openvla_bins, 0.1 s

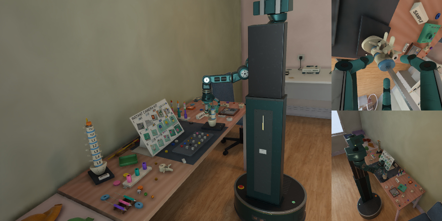R 360 -22 1938, 42 65 64, 48 -75 44, 73, tips 0 -44 152, 39 23 152, -39 22 152. Base. Camera 841, -12 -94 -33

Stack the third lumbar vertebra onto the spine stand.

123 126 125 128 126 129 126 128 128 128 128 128 128 128 128 128 128 128 128
